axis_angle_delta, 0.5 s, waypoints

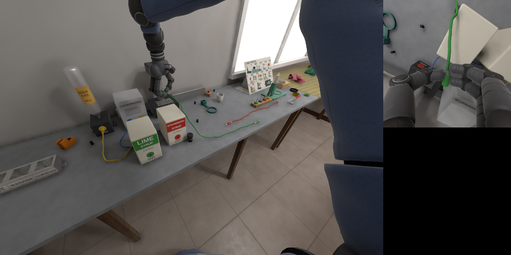R 803 87 256, 12 -1 -99, -78 61 -10, 8, tips 0 -16 158, 15 13 160, -15 15 161. Base. Head -5 40. Camera 141 -9 566, 76 -6 -65, -8 -100 0

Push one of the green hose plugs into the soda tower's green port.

position: 10.7 -0.6 -9.9; rotation: -0.42 -0.38 -0.82 14.1; gripper: 0.0; thumb: 0.0 0.5 -0.3; index: 0.0 -0.5 -0.3; middle: 0.0 -0.7 -0.3
base: 0.0 0.0 0.0
